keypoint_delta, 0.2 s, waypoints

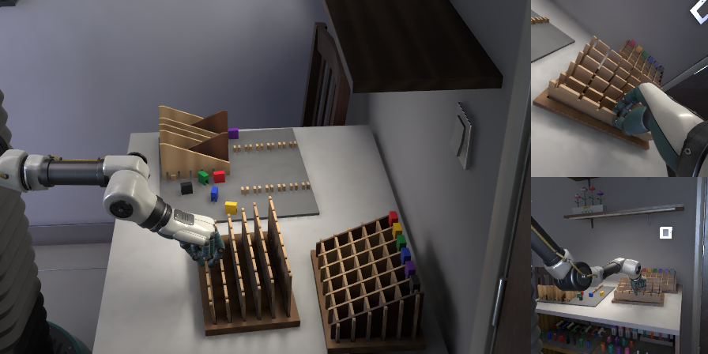R -128 998 1298, 19 98 4, 98 -19 5, 0, tips 15 39 124, 24 53 126, 6 54 125, -10 42 56, -22 42 51. Base. Camera 1067, -1 53 85, 100 1 0

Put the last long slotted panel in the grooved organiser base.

R501499500498501500498501500t502517494i498492497m500492496r500500501l500500500 B500500499
